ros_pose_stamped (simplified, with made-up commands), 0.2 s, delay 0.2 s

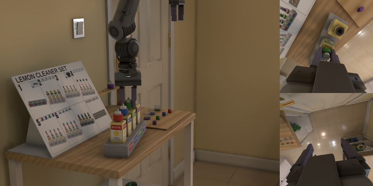R 348 -394 410, 0 0 -100, 0 -100 0, 94. L 219 468 136, -1 0 -100, -87 -49 0, 30. Base. Camera -476 1834 505, 42 -88 -21, -90 -43 -1
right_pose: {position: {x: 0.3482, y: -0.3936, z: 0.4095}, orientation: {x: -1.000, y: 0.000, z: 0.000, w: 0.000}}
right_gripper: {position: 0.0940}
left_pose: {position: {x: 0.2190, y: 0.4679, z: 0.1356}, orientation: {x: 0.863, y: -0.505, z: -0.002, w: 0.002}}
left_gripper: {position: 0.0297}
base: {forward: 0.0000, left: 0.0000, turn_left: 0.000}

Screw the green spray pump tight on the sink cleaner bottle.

right_pose: {position: {x: 0.3484, y: -0.3940, z: 0.4098}, orientation: {x: -1.000, y: 0.000, z: 0.000, w: 0.000}}
left_pose: {position: {x: 0.2194, y: 0.4672, z: 0.1344}, orientation: {x: 0.571, y: -0.821, z: 0.000, w: 0.001}}
left_gripper: {position: 0.0129}
base: {forward: -0.0001, left: 0.0002, turn_left: 0.000}
